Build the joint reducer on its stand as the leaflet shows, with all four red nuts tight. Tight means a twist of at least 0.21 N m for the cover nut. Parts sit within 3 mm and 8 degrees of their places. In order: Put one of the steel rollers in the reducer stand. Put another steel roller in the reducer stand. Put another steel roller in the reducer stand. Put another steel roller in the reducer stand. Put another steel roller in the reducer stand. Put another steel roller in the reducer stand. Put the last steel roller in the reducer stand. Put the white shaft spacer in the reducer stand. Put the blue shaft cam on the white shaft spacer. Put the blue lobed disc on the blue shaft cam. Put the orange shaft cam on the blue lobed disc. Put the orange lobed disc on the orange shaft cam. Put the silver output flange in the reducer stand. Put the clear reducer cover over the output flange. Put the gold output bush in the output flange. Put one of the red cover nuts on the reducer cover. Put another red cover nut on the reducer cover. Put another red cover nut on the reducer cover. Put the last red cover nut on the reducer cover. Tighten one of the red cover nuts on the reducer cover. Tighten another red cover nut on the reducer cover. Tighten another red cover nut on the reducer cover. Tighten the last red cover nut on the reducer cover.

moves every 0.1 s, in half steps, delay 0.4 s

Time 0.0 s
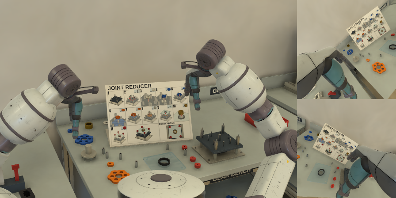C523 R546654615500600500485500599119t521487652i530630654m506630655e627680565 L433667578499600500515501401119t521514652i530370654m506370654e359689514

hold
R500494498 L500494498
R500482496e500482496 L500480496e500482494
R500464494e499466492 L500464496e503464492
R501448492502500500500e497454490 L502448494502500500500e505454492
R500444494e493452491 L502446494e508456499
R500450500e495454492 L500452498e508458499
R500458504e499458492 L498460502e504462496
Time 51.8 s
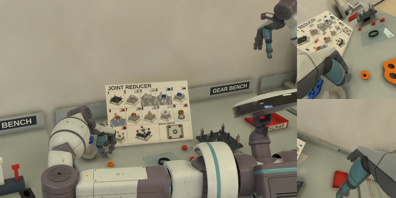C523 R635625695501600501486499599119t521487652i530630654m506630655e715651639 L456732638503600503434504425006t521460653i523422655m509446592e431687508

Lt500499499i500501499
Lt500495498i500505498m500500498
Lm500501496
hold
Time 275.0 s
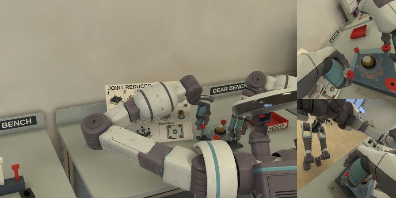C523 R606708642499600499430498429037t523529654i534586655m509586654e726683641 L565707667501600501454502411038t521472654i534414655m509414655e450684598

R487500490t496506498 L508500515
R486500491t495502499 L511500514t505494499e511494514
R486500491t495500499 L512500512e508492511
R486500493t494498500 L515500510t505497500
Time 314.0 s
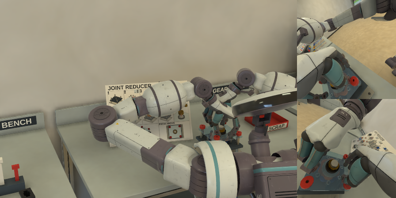C523 R583707670498600500400498491032t524534652i534586655m509586654e715681648 L589708640502600500400502493031t520465652i534414654m509414654e457679607

Rt495494501 Lt502507501e499498497
Rt496493501 Lt500508501
Rt497492501 Lt499508501
R502504505t498491501 L498504499t498509501
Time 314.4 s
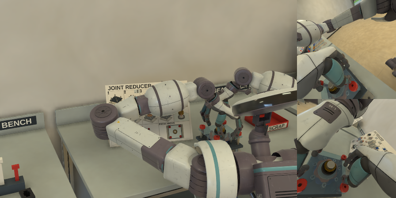C523 R581707672498600500400498491032t521534652i534586655m509586654e713681649 L591708637501600500400502493031t525465653i534414654m509414654e458677607

R501504512t498490501 L499504493t498510501
R502504519t498489501 L498502486t497510501
R506504520t498489501 L494502484t498511501
R510504520t498488501 L492504485
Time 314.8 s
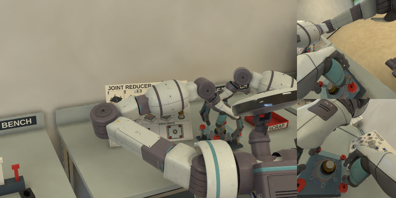C523 R581707672498600500400498491032t519534652i534586655m509586654e713681649 L591707637502600500400502492032t525466653i534414654m509414654e458677607

R514504518t499487502 L489504486t499512502
R515504516t500486502 L486504487t499513502
R516506512t502485502 L483504490t499514502
R518506509t504486502 L481504493t497513501
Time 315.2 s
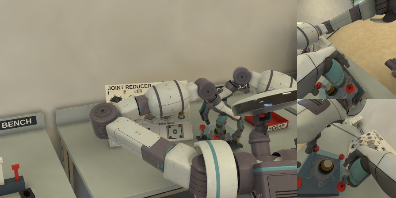C523 R581707675498600500400498491032t520534652i534586655m509586654e712681650 L591707634502600500400502492032t522466652i534414654m509414654e457677606

R519504507t506489501 L480502495t495512501
R518502504t508494501 L481502498t493510500
R517502501t507498500 L482500500t493506500
R516502499t506502500 L484500501t494501499
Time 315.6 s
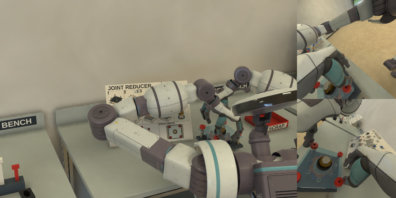C523 R583707678498600500400498491039t516527653i534586655m509586654e713682649 L589708632502600500400502492036t526470654i534414654m509414654e455677604

R514500498t505505500 L485500504t494498499
R512500497t504506500 L484500506t495496499
R512500494t503507500 L485500508t497494499
R511500490t502507499 L487500509t498493500
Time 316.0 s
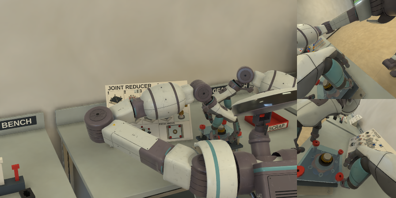C523 R587708679498600500400498491046t521520654i534586655m509586654e716683648 L585708631502600500400502492046t522480654i534414654m509414654e452679600

R510500487t502507499 L490500511t499493500
R509500486t501507499 L491500514t499494500
R506500487t501507499 L495500515t499494499
R504502486e510492494 L497500516t498494499
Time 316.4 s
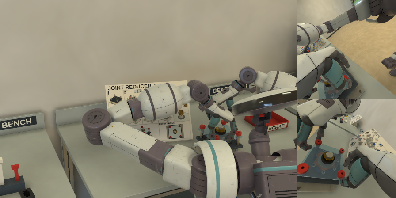C523 R589707678498600500400498491042t523524654i534586655m509586654e718683646 L582708632502600500400502492042t520476653i534414654m509414654e451680598

R501502485t502506499 L499500517t498494499e503494504
R499500484t502506499 L501500516t498493499
R494498484t502506499 L504500515
R492498485 L507500514t499493498
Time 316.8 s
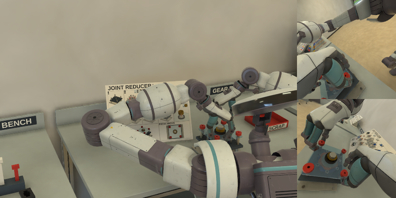C523 R591708675498600500400498491038t521528653i534586655m509586654e720683645 L581708635502600500400502492039t521473654i534414654m509414654e451680598

R490500489t502506499 L509498513t500492498
R489500490 L512498512t501493498
R487500490t500506499 L514500509t502493499
R485498490t499506499 L514500507t503494499
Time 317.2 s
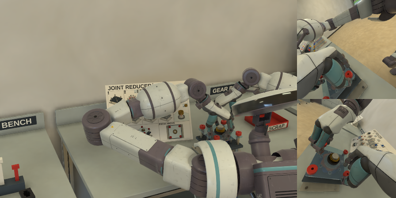C523 R591708673498600500400498491037t522529653i534586655m509586654e721682644 L581708637502600500400502492038t519472654i534414654m509414654e452680600

R483498494t498506499 L516498503t504495500
R483498499 L515498501
R484500501t497503500 L516500499t505496500
R484500501t496501500 L517500497t506496500
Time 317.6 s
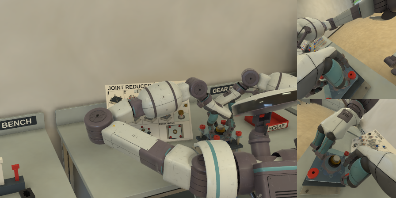C523 R589708670498600500400498491036t524530653i534586655m509586654e720682645 L583708640502600500400502493035t518469652i534414654m509414654e454680602

R485500504t496499500 L518500495
R484500506t495499500 L517500492t507498500
R484500510 L513500491
R485500513t494498500 L512500488t507501500
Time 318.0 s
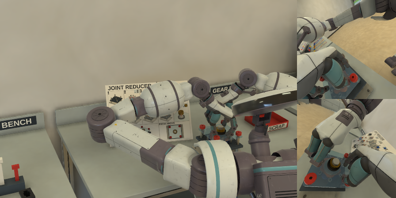C523 R585708670498600500400498491032t524534653i534586655m509586654e717682647 L586708640502600500400502493034t518468653i534414654m509414654e456679605

R489500515t494497500 L511500485t506504501
R491500518t494495500 L510500483t505505501
R495502520 L506502483t504507501
R499502521t495493500e495496502 L502502481t502508501e494490493
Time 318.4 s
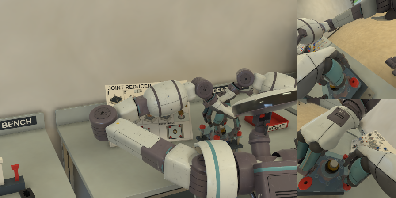C523 R582708671498600500400498491032t523534653i534586655m509586654e714682649 L589708639502600500400502493030t521464652i534414654m509414654e457679607

R503502521t496492501 L497502483t500508501
R508502520t497491501 L492500483t499508501
R512504517t498490501 L490502484t498508501
R515504516t500490501 L486502487t497508502
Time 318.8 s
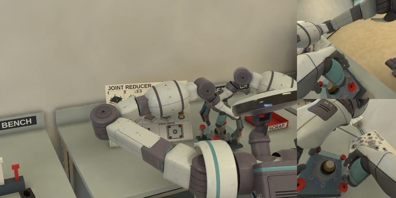C523 R581707674498600500400498491031t520535652i534586655m509586654e712682650 L591708636502600500400502493032t526466652i534414654m509414654e458678607

R516504512t502489502 L485502490t496508501
R516502508t504490502 L483502494t495508501
R517502506t505491502 L484502497t494509501
R515502505t506494501 L483502499
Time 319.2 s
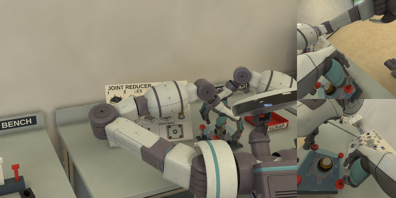C523 R582707677498600500400498491033t517533652i534586655m509586654e712682650 L590708633502600500400502492034t525468653i534414654m509414654e456677605

R514502502t506497501 L482502500t493508501
R513502500t506500500 L481502502t493505500
R515502496t506502500 L483500503t493503499
R516500494t506503500 L484500506t493501499
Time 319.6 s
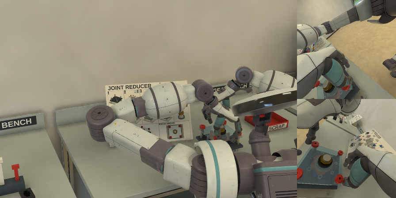C523 R585707679498600500400498491042t518524654i534586655m509586654e714683649 L587708631502600500400502492038t525472654i534414654m509414654e454678602

R514500493t505504500 L487500509t494499499
R511500492t504505499 L486500511t495497499
R510502489t503506499 L490500513t496496499
R509500486t502506499 L491500514t497495499
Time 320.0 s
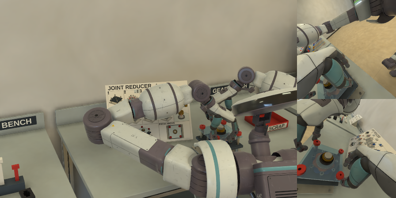C523 R588708679498600500400498491042t522524654i534586655m509586654e717683647 L584708631502600500400502492042t521476654i534414654m509414654e451679599

R507500486t502506499e507492494 L495500515t498494499
R504500486t501506499 L496498514t500494499
R501500485 L498500514t501493500e505496504
R499500484t501506500 L500500513t501493500e503494504
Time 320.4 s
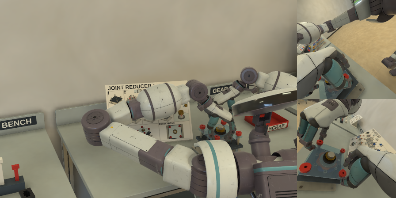C523 R590708677498600500400498491040t523526654i534586655m509586654e719684646 L581708633502600500400502492042t518476653i534414654m509414654e451680598

Rt501506500 L502500510t501493500
Lt502493499
hold
Rt500505499 Lt502493499
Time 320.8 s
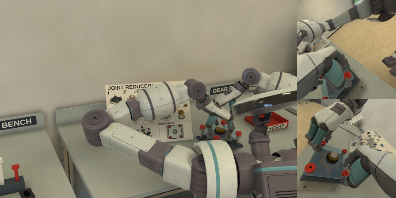C523 R591708674498600500400498491038t523528653i534586655m509586654e721683645 L581708636502600500400502492039t519473653i534414654m509414654e451680599

R496500498t500506499 Lt502493499
R494500493 L505498504t503493499
R492500489t500506499 L506498510
R490500489t499506499 L509500513t502492498
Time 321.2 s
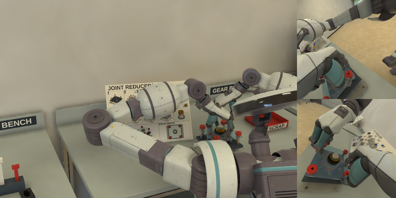C523 R591708673498600500400498491037t523529654i534586655m509586654e721683644 L581708637502600500400502492038t519472654i534414654m509414654e451680599

R488500488 L512500512
R487500490 L515500510t502491498
R484498492t499507498 L517498506
R484498497 L516498503t503491499
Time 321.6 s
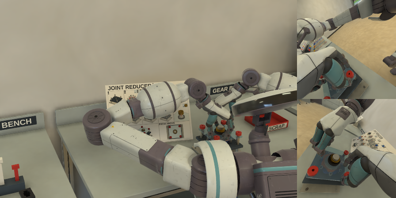C523 R590708672498600500400498491037t522529654i534586655m509586654e721683645 L581708639502600500400502492038t521472654i534414654m509414654e452680600

R483498499t498506498 L515498501t504492499
R482498500t497505499 L516500499t505493499
R483498503t496503499 L517500497
R485500504t496501500 L516500494t505497500
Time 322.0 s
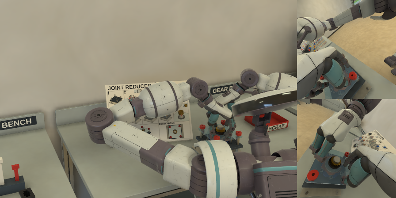C523 R588708670498600500400498491035t524531653i534586655m509586654e719682646 L584708640502600500400502493035t519469653i534414654m509414654e454680603

R484500506t495499500 L517500492t506499500
R484500510t494499500 L516500490t505501501
R485500513t494498500e485494508 L512500488t505504501
R488500516t494497501e488492506 L511500485t504505501e500488500
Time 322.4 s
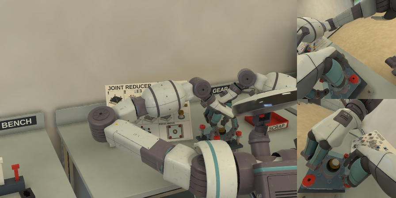C523 R585708670498600500400498491032t524534652i534586655m509586654e717682647 L587708640502600500400502493030t520464652i534414654m509414654e456679606

R491500518t494496501 L510500485t504507501e500492500
R496502518t495494501 L507500481t503507502e497494496
R500504520 L500504480t502507502
R503502521t497492501 L497502483t500508501
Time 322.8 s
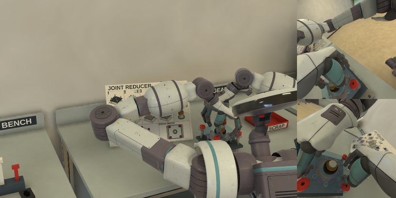C523 R582708672498600500400498491031t522535652i534586655m509586654e714681649 L590708638502600500400502493030t522464652i534414654m509414654e458678607

R507504519t498491501 L492504483t500508501
R510504516t499490501 L490502484t499509501
R513504515t500489501 L486502487t498509501
R516504512t501489501 L485502490t497509501
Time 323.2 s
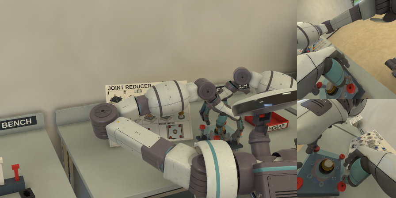C523 R581707675498600500400498491031t519535653i534586655m509586654e712681650 L591708635502600500400502492032t524466653i534414654m509414654e457677607

R517504510t503489501 L483502494t496509501
R519502507t505490501 L484502497t495509501
R518502504t506493501 L483502499t494509500
R514502502t506497501 L482502500t493507500
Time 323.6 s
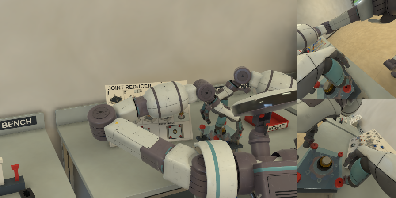C523 R583707678498600500400498491035t516531652i534586655m509586654e713682650 L589708632502600500400502492034t526468653i534414654m509414654e455678604

R513502500t506499501 L482500500
R515500496t506501501 L483500503t493502500
R516500494t505503500 L484500506t494500499
R514500493t504505500 L485500508t495498499
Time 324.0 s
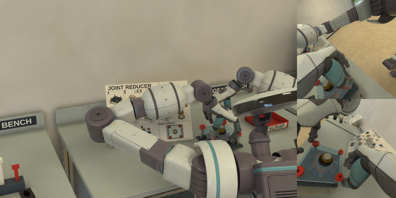C523 R586708679498600500400498491043t519523654i534586655m509586654e715683648 L586708631502600500400502492041t524475654i534414654m509414654e453679601

R511502492t503506500 L486500511t496497499
R509500491t502506500 L490500513t496496500
R508500488t501506499e510494494 L491500514t498495500
R507500486t501506499e510492494 L495500515t499495500e502498501
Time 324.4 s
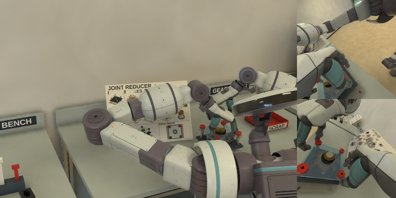C523 R589708678498600500400498491042t523524654i534586655m509586654e718684647 L583708631502600500400502492042t521476653i534414654m509414654e451680599

R503500484t501506499 L497500516t499494499e500492500
R501500485t502506499 L499500515t499494499e503496504
R499500484 L502500514t500494499
R496500485 L504500515t500494499
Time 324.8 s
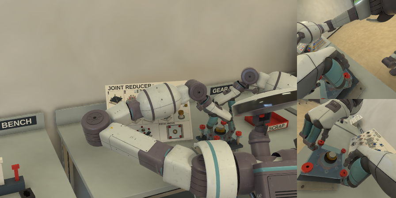C523 R591708676498600500400498491038t522528654i534586655m509586654e720683645 L581708634502600500400502492040t519474654i534414654m509414654e451680598

R493500486t501506499 L507498514t501493499
R490498489 L509498513t501493499
R487498490t500506499 L510500511t501493499
R485498489 L512500508t502492499
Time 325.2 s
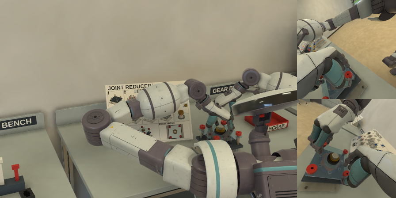C523 R591708673498600500400498491037t522529654i534586655m509586654e721683644 L581708637502600500400502492039t519473654i534414654m509414654e451680599

R485500490 L514500507
R485500495t499506499 L516498503t503493499
R483500499t498506499 L517500501t504493499
R484498501t497505499 L516500499
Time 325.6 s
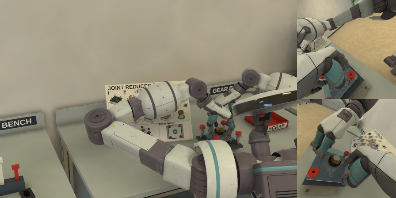C523 R589708671498600500400498491037t523529653i534586655m509586654e720683645 L583708640502600500400502492037t519471653i534414654m509414654e453680602

R483498503 L516500499t505495499
R485498504t496501499 L516498494t506497499
R484500506t496500499 L516500494t505500500
R484500510t495499500 L515500492t505501501
